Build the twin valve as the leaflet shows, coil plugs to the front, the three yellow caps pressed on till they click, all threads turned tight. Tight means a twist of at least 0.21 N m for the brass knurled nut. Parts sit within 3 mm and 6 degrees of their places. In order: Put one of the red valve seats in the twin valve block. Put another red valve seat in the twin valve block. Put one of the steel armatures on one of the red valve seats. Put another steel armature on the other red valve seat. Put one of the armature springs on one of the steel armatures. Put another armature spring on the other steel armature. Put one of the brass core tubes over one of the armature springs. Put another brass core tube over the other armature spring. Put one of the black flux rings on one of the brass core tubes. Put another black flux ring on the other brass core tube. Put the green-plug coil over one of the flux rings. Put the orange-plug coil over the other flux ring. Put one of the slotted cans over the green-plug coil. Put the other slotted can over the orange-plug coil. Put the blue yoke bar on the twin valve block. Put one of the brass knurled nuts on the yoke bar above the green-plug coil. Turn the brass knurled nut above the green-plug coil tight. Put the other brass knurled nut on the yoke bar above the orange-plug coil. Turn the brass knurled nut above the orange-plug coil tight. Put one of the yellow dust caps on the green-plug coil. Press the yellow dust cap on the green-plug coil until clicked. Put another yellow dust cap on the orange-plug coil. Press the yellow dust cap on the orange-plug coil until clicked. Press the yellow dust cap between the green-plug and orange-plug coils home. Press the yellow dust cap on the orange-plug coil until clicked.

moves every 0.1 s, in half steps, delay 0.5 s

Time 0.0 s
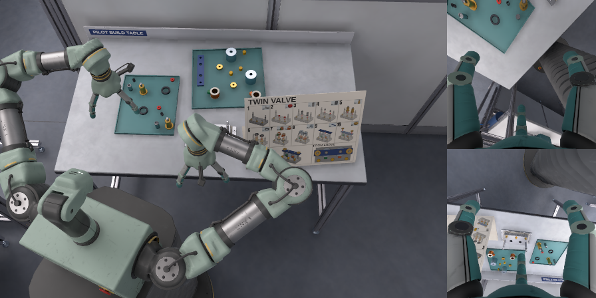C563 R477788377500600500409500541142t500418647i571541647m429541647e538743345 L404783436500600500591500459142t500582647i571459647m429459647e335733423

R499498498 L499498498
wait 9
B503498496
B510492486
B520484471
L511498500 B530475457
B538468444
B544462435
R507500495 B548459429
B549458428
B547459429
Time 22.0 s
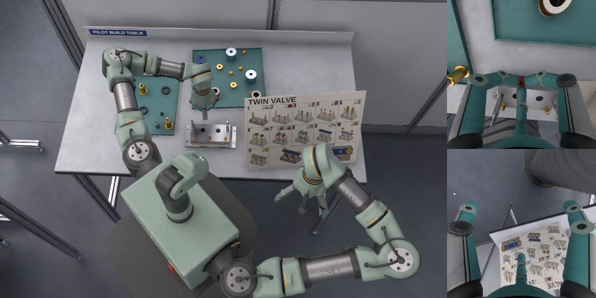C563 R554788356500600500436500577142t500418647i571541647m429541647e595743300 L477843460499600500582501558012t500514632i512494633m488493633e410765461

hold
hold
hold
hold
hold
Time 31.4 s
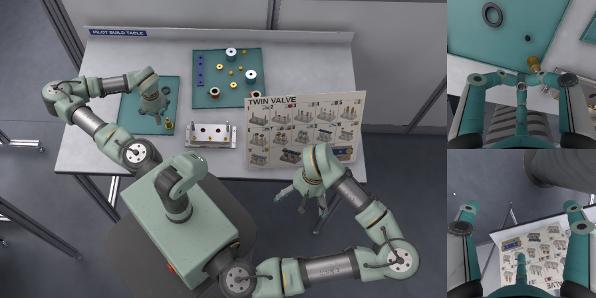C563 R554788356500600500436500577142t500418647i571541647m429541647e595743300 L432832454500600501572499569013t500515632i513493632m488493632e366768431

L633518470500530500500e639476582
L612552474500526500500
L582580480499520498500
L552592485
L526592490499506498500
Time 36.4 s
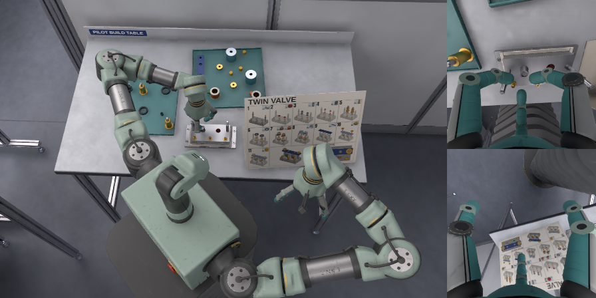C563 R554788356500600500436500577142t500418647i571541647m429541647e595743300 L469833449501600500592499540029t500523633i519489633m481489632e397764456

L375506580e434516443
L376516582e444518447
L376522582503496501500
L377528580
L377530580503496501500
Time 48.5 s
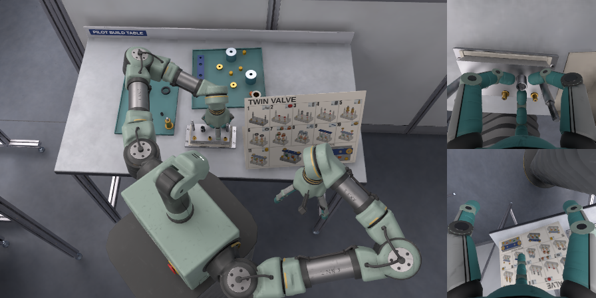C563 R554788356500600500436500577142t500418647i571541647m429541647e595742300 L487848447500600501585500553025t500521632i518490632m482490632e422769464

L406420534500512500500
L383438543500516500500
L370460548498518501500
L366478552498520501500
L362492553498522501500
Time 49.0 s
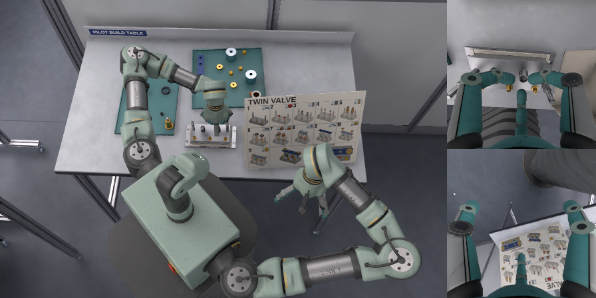C563 R554788356500600500436500577142t500418647i571541647m429541647e595742300 L484839448500600501586500552026t500521632i518490632m482490632e416764463

L362502553500522500500
L364514553501522502500
L365526550501520502500e409522424
L376542545501518502500e426522435
L393558539500514500500
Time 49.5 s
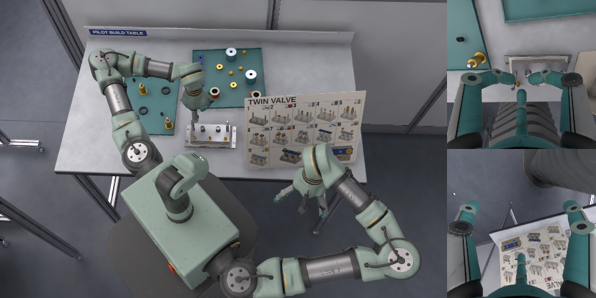C563 R554788356500600500436500577142t500418647i571541647m429541647e595742300 L463829457500600500590500543026t500521632i518490632m482490632e390763453

L419568528500512500500
L445572518
L469566508
L486554503
L496538500
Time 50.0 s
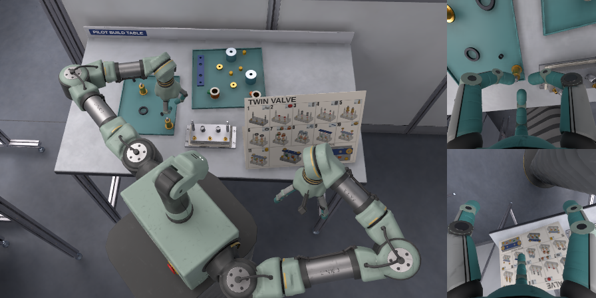C563 R554788356500600500436500577142t500418647i571541647m429541647e595743300 L438833467500600500595500531026t500521632i518490632m482490632e372767439

hold
hold
hold
hold
hold
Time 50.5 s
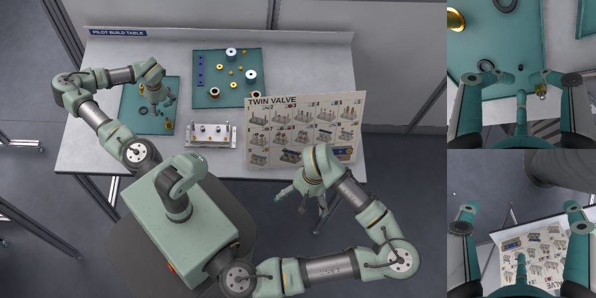C563 R554788356500600500436500577142t500418647i571541647m429541647e595743300 L429845470500600499596500526026t500521632i518490632m482490632e370768437

L499508496t500499499i498501499m502501499
L499520496t500496499i495503498m505502498
L499534496t500499500i498501500m501501500
L499542496t500497499i497502498m503502498
L499538496t500501501i502499501m499499501
L499530498m499499501
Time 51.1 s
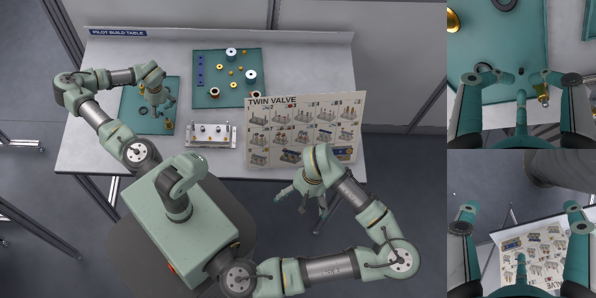C563 R554788356500600500436500577142t500418647i571541647m429541647e595742300 L429848470500600500596500526025t500521632i518490632m482490632e371768437

L499518498t500502501
hold
hold
hold
hold
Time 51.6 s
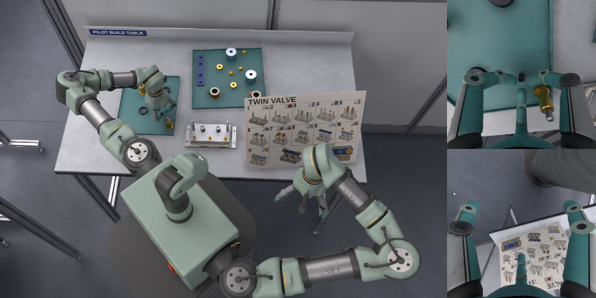C563 R554788356500600500436500577142t500418647i571541647m429541647e595742300 L429856470500600500596500526021t500519632i516491632m484491632e372768439

Lt500495500i497502500m503502500
Li496502500m504502500
Lt500495500i496502500m504502500
Lt500496500i496502500m504502500
Lt500496500i496502500m504502500
Lt500496500i496502500m504503500
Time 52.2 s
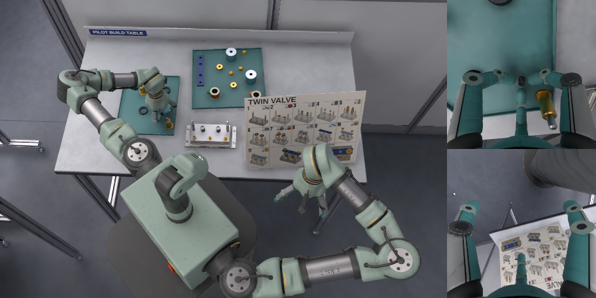C563 R554788356500600500436500577142t500418647i571541647m429541647e595742300 L429857470500600500596500527021t500519633i516491632m484491632e373768439

Lt500496500i496502500m504503500
Lt500500499i498501499m501501499
Lt500498497i496503496m504502496
Lt500497497i495503495m505503495
L499496496t500498498i497502497m504502497
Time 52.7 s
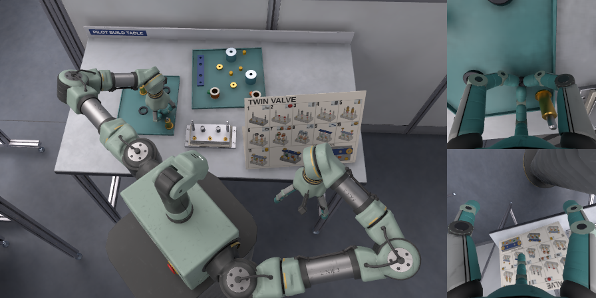C563 R554788356500600500436500577142t500418647i571541647m429541647e595742300 L429857470500600500596500526008t500512633i511494633m489494633e373768439

L500486496t500497499i496502498
L500468496t500497498i495502497m504502497
L508442493t500496498i495503497m505502497
L519416488e489502489
L539398478
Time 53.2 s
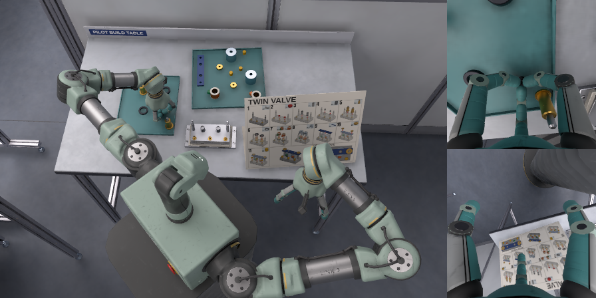C563 R554788356500600500436500577142t500418647i571541647m429541647e595742300 L429857470500600500596500526006t500511632i510495632m490494632e373768439

L561390465502502499500i495503496m504503497
L582394452500504500500
L600406443500506500500
L613420437500506500500
L619432433500506500500
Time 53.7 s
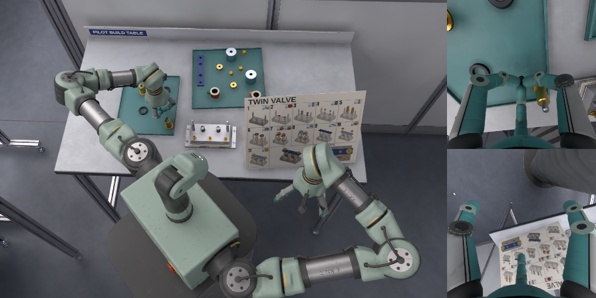C563 R554788356500600500436500577142t500418647i571541647m429541647e595743300 L431847469500600500596500527006t500511632i510494632m491494632e371768437

L623448431500506500500
L624466429500506500500
L615496432e622476567
L599526441500504500500e618486558
L571552456e588500542
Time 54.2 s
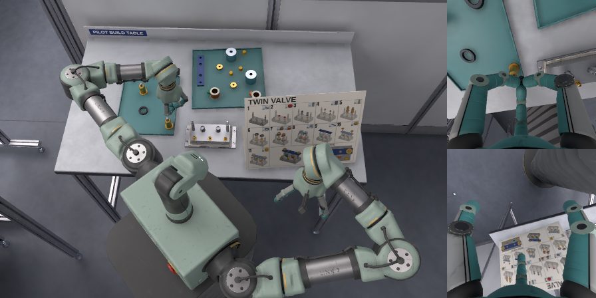C563 R554788356500600500436500577142t500418647i571541647m429541647e595743300 L449830460500600500597500524006t500511632i510494632m490494632e380765445

L543564472e562510527
L519560484
L507548491
L500528496
L499514498
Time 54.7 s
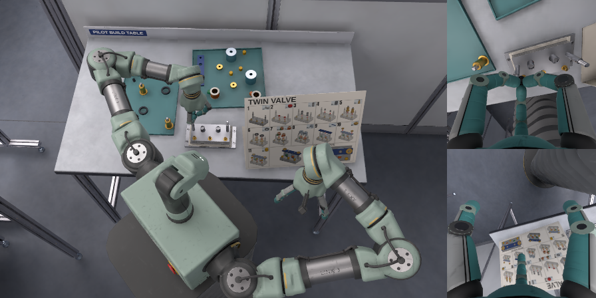C563 R554788356500600500436500577142t500418647i571541647m429541647e595742300 L470830448500600501598500521006t500511632i510494632m490494632e401761458

hold
hold
hold
hold
L499506498
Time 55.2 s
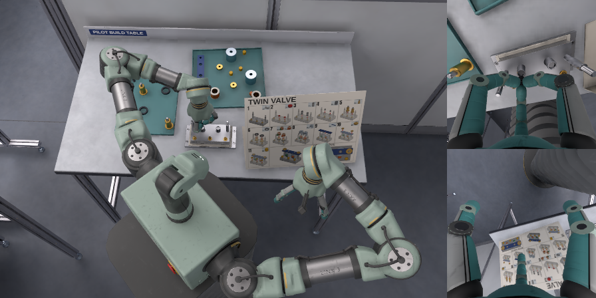C563 R554788356500600500436500577142t500418647i571541647m429541647e595742300 L472839447500600500598500520006t500511632i510494632m490494632e405764459

L499512498
L500516500
L500514500
L499514498i496504496
L499512498
hold
L501504497
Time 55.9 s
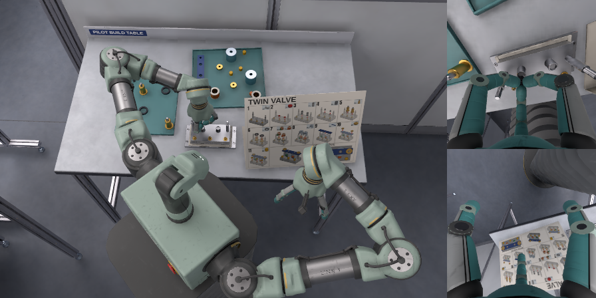C563 R554788356500600500436500577142t500418647i571541647m429541647e595742300 L472840447500600500598500520006t500511632i510494632m490494632e405764459

hold
hold
hold
hold
Lt500498499i498502499m502502499
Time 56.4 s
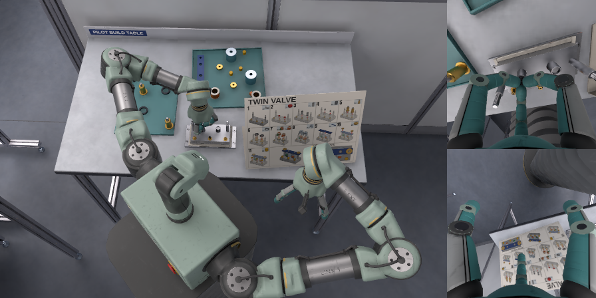C563 R554788356500600500436500577142t500418647i571541647m429541647e595742300 L472843447500600500598500520006t500511632i510495632m491494632e405765460

Lt500500501i499500500m501500500
Lt500502500i501499500m499499500
Lt500503500i503498500m497498500
Lt500505500i504498500m496498500
Lt500507500i506497500m494497500
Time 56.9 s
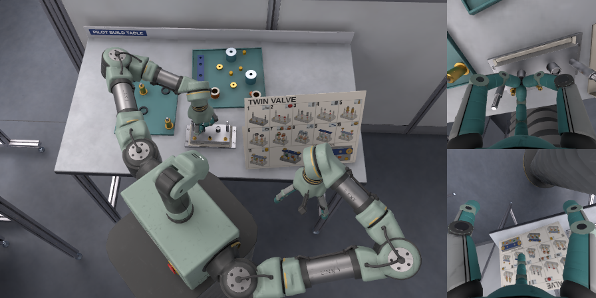C563 R554788356500600500436500577142t500418647i571541647m429541647e595742300 L472843447500600501598500520006t500511632i510495632m491494632e406765460

L499496496
Lm496498501
Li502499501
hold
hold
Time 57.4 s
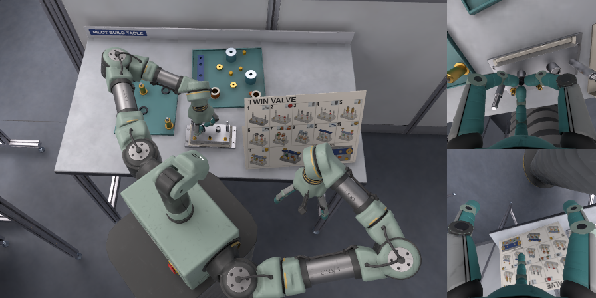C563 R554788356500600500436500577142t500418647i571541647m429541647e595742300 L472843447500600500598500520013t500515633i512493632m488492632e406765460

hold
L499488498
L499474498
L493448503
L482420514
L459408532500498500500
L434408555
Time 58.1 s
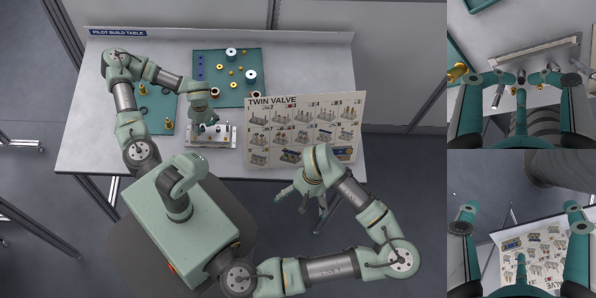C563 R554788356500600500436500577142t500418647i571541647m429541647e595742300 L472843447500600500598500520023t500520632i517491633m483490633e405765460

L408428576500496500500
L389454590498496501500
L380480598500494500500
L377500601500494500500
L377514601501492502500
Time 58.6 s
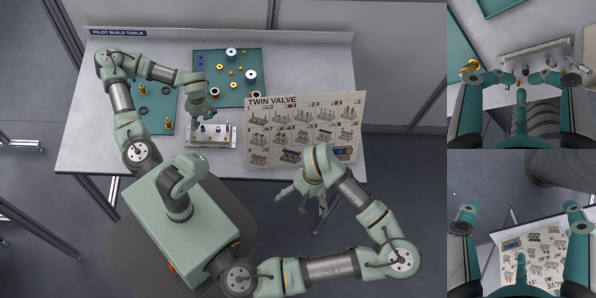C563 R554788356500600500436500577142t500418647i571541647m429541647e595742300 L468831451500600501598500521023t500520632i517491633m483490633e398762457

L377522601501492502500e447518454
L377526601501492502500e459518463
L375526602
L375526602502494499500
L375526602503494501500
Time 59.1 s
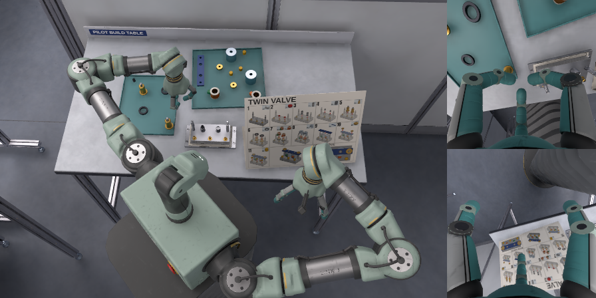C563 R554788356500600500436500577142t500418647i571541647m429541647e595742300 L447826469501600500597499524023t500520632i517491633m483490633e380764446

L376528599503492501500
L377528601
L380530598501494502500
L386534593501494502500
L403542580
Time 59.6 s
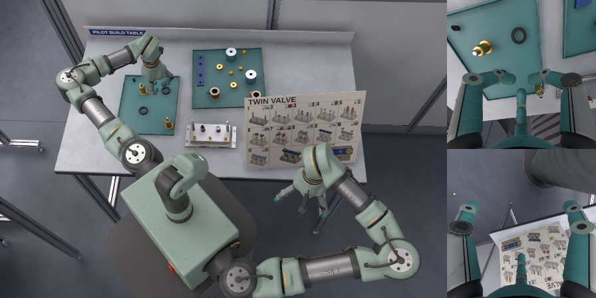C563 R554788356500600500436500577142t500418647i571541647m429541647e595742300 L424832489501600499596500529023t500520632i517491633m483490633e373767440

L423552561
L447554541503498501500
L470550521
L486536508
hold
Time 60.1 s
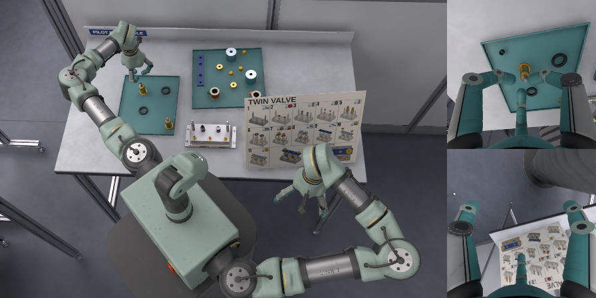C563 R554788356500600500436500577142t500418647i571541647m429541647e595743300 L402838507500600499595500533023t500520632i517491633m483490633e377766443

hold
hold
L501498497
hold
hold
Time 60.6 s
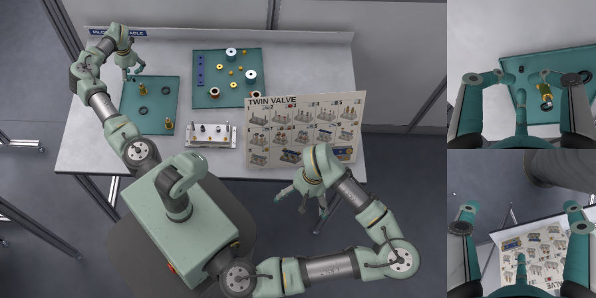C563 R554788356500600500436500577142t500418647i571541647m429541647e595743300 L395848513500600500594500533023t500520632i517491633m483490633e382766447

L500508496
L500520496
L500534496
L499542498
L499538498
L499530496
L500518496
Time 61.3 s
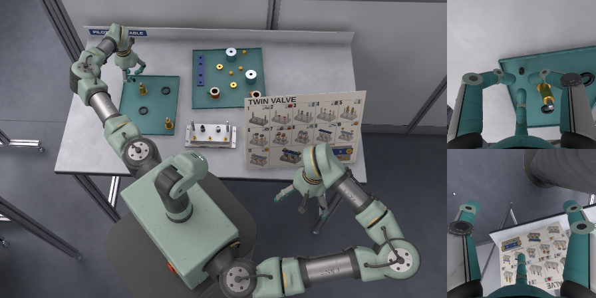C563 R554788356500600500436500577142t500418647i571541647m429541647e595743300 L395848513500600500594500533023t500520632i517491633m483490633e382766447

hold
hold
hold
hold
hold
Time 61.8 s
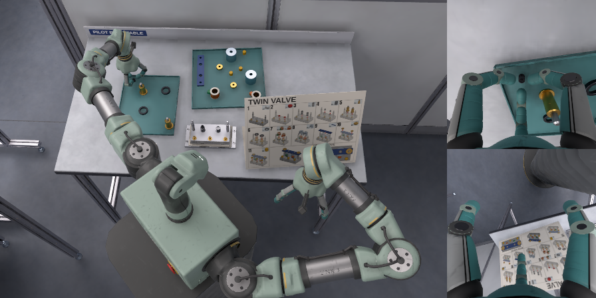C563 R554788356500600500436500577142t500418647i571541647m429541647e595743300 L395856513500600500594500533023t500520632i517491633m483490633e385768449

hold
L500494496
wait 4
Lt500494500i495502500m504503500
hold
Li495503500m504503500
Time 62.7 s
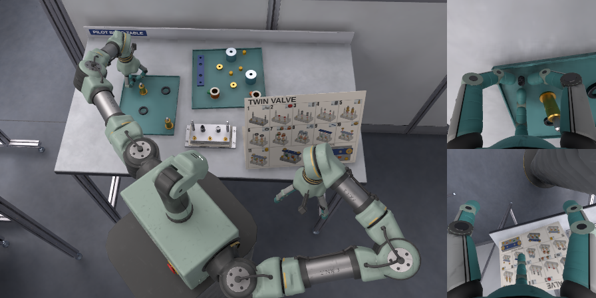C563 R554788356500600500436500577142t500418647i571541647m429541647e595743300 L395857513500600500594500533023t500520632i517491633m483490633e385768449

Lt500496500i495503500m505502500
Lt500496500i496503500m505502500
Lt500496500i495503500m505502500
Lt500502500i500500499m505503500
Lt500499499i497502497m502502498
Lt500496497i494504495m504503495
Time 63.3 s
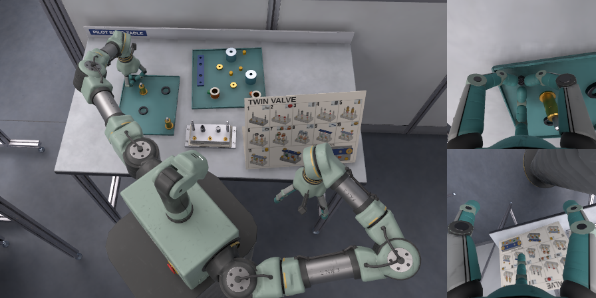C563 R554788356500600500436500577142t500418647i571541647m429541647e595743300 L395857513500600500594500533011t500514633i511493633m488493633e385768449

Li495503496m503502496
L501488497m503501498
L501476497i495504497m504502498
L510452492
L524426484t500497498i496503498m504502497
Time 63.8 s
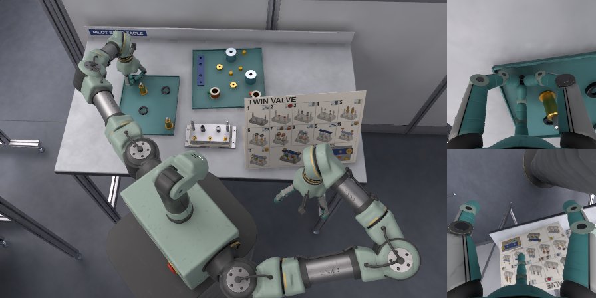C563 R554788356500600500436500577142t500418647i571541647m429541647e595743300 L395857513500600500594500533006t500513633i509494632m491495632e385768449

L548408470499498498500
L574404453500496500500
L598414439500494500500
L618430429500492500500i495502496m505503496
L628448423500490500500t500496497i494503496e499502496
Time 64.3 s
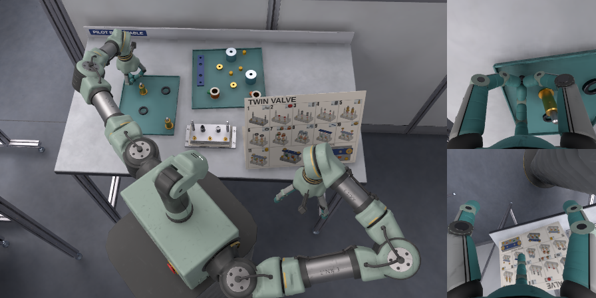C563 R554788356500600500436500577142t500418647i571541647m429541647e595743300 L396853513500600500594500533006t500512632i509495632m491495633e384767449

L633462418500490500500i495502497
L634474416500488500500t500497498m504503497
L635482411500488500500i496502497
L634488410500488500500
L633492408499486498500
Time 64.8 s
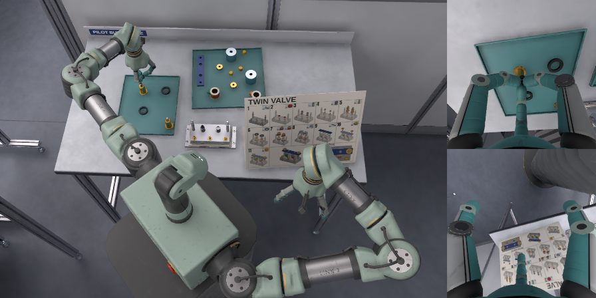C563 R554788356500600500436500577142t500418647i571541647m429541647e595743300 L414837502500600500593500537006t500512632i509495633m491495633e377765443

L632494406499486498500e560488543
Re501500502 L632494404499484498500e571482547
L631494402499484498500
L628494401500482500500
L625492398500482500500
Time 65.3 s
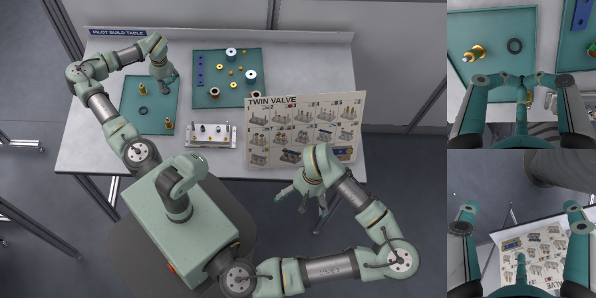C563 R554788356500600500436500577142t500418647i571541647m429541647e594743300 L437834488499600500590500543006t500512632i509495633m491495633e380765446

L624492394500480500500
L616494393499480498500
L608494394499482498500
L592500403499484498500
L573510414499488498500
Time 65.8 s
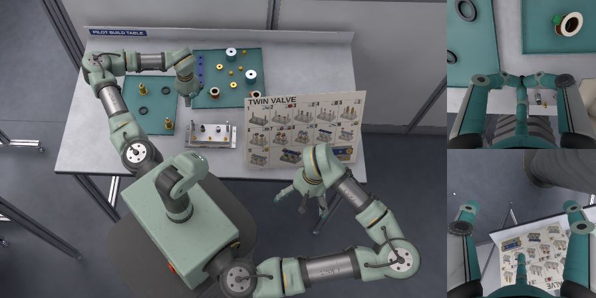C563 R554788356500600500436500577142t500418647i571541647m429541647e595743300 L464834469500600500585500553006t500512632i509495633m491495633e396762455

L551522434
L529530458
L513528480500498500500e531510507
L503520492
hold
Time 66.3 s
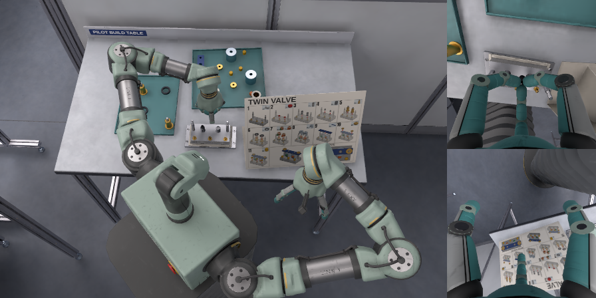C563 R554788356500600500436500577142t500418647i571541647m429541647e595743300 L484834451500600501579500562006t500512632i509495633m491495633e415762462

hold
hold
Li496501498m504503496
hold
hold
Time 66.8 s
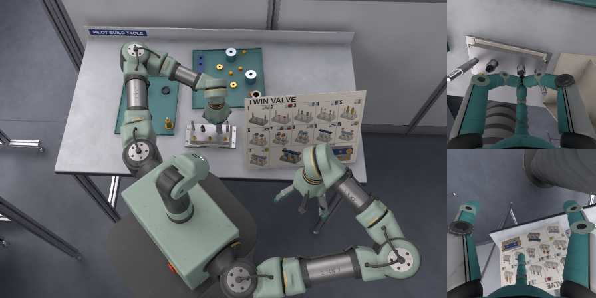C563 R554788356500600500436500577142t500418647i571541647m429541647e595742300 L487839446500600500577500563006t500512632i509495633m491495633e421764464

hold
L497498499
hold
hold
hold
L499506496
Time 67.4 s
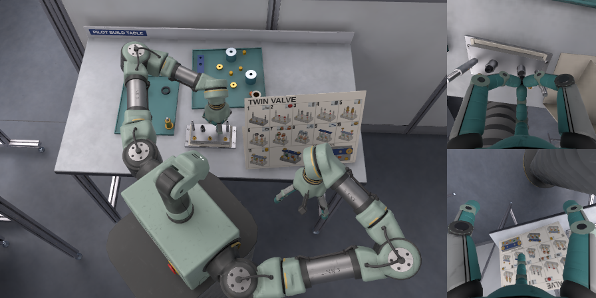C563 R554788356500600500436500577142t500418647i571541647m429541647e595743300 L487839446500600500577500563006t500512632i509494633m490495632e421764464

L497512497499500503500
L497516497
L499514496
L499512496
L499512498
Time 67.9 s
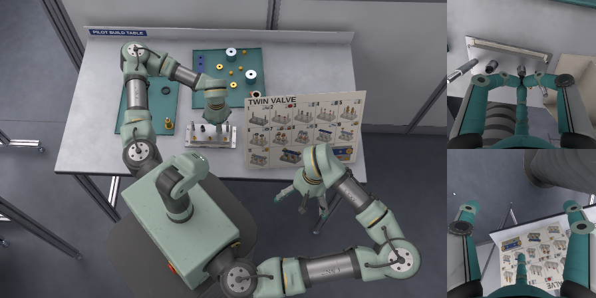C563 R554788356500600500436500577142t500418647i571541647m429541647e595743300 L487839446500600500577500563006t500512632i509494633m490495632e421764464

L499508498i497503497m504502497
hold
hold
hold
Lt500498499i497502498m503502499
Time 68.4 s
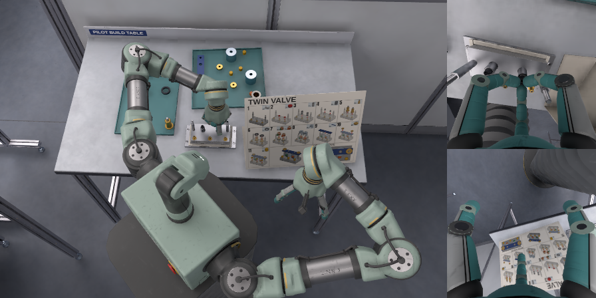C563 R554788356500600500436500577142t500418647i571541647m429541647e595743300 L487842446499600500577501563006t500512632i509494633m490495632e422765464

Lt500499499i499501499m501501499
Lt500501500i501500500m499500500
Lt500502500i502499500m498499500
Lt500504500i503498500m497498500
Lt500510500i509494500m491494500
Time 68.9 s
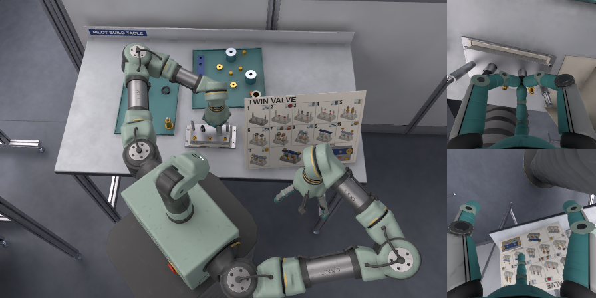C563 R554788356500600500436500577142t500418647i571541647m429541647e595743300 L487843446499600500577501563006t500512632i509494633m491495632e422765464

Lt500513502i512493500m488493501
Lt500510501m490494501
Lt500505500
hold
hold
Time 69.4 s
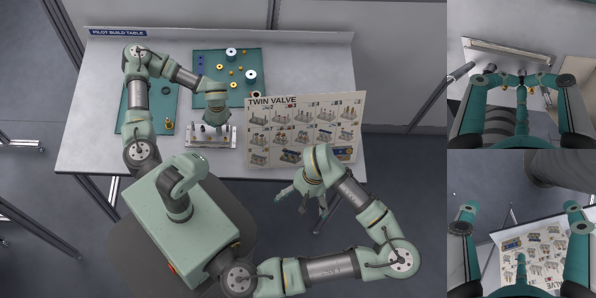C563 R554788356500600500436500577142t500418647i571541647m429541647e595743300 L487843446499600500577501563012t500515632i512493633m489494632e422765464

hold
hold
hold
L499494496
L499482496
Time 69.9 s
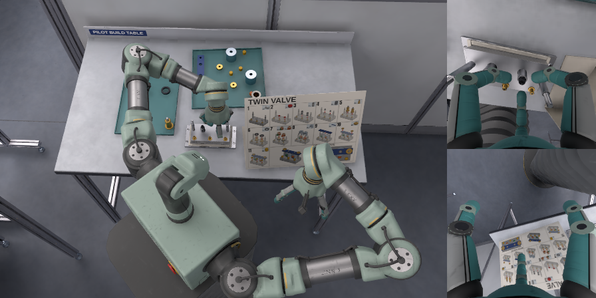C563 R554788356500600500436500577142t500418647i571541647m429541647e595743300 L487843446499600500577501563037t500527633i523487633m477487633e422765464

L495466498
L477444503500502500500
L455428507500506500500
L420426515500514500500
L390434521500522500500
L366452526500528500500
L353468527500532500500
L348484529500534500500
L348496529500534500500
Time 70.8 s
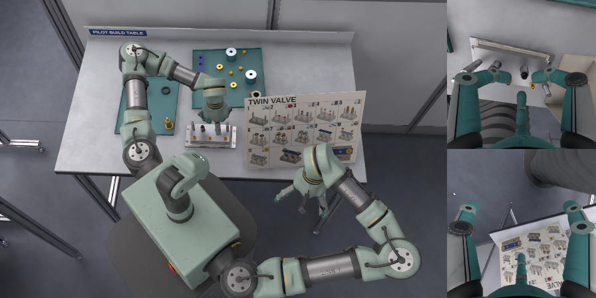C563 R554788356500600500436500577142t500418647i571541647m429541647e595743300 L484835447499600500578501562037t500527633i523487633m477487633e415762462

L358512527500530500500
L373526523500526500500
L403544515500518500500e423524432
L433556510500512500500e452518455
L461556505e478516477
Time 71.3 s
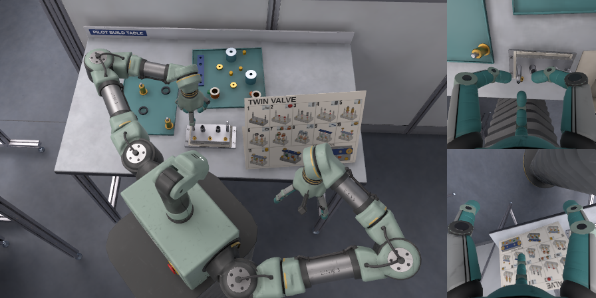C563 R554788356500600500436500577142t500418647i571541647m429541647e595743300 L462828452500600500587500549037t500527633i523487633m477487633e392762453

L481546501e495510493
L493530499e500506500
Le504498505
hold
hold
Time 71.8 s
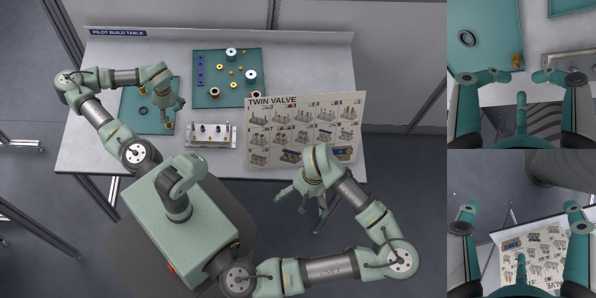C563 R554788356500600500436500577142t500418647i571541647m429541647e595743300 L438835456500600499594500534037t500527633i523487633m477487633e371768437

hold
hold
L501512497
L501528497
L499548498
